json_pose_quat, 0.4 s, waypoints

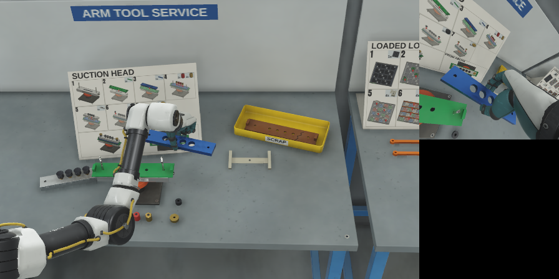R 605 -486 186, 1 0 -100, 96 -26 1, 38, tips 15 20 124, 23 73 125, 6 73 125, -10 42 56, -22 42 51. Base. Camera -596 -686 1379, 71 6 -70, 4 -100 -5
{"arm": {"position": [0.605, -0.486, 0.186], "rotation": [0.006, 0.795, 0.607, 0.004], "gripper": 0.038, "thumb": [0.015, 0.020, 0.124], "index": [0.023, 0.073, 0.125], "middle": [0.006, 0.073, 0.125], "ring": [-0.010, 0.042, 0.056], "little": [-0.022, 0.042, 0.051]}, "base": [0.000, 0.000, 0.000]}

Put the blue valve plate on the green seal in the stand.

{"arm": {"position": [0.589, -0.374, 0.218], "rotation": [0.001, 0.732, 0.681, 0.004], "gripper": 0.024, "thumb": [0.018, 0.048, 0.116], "index": [0.022, 0.057, 0.121], "middle": [0.006, 0.059, 0.121], "ring": [-0.010, 0.042, 0.057]}}
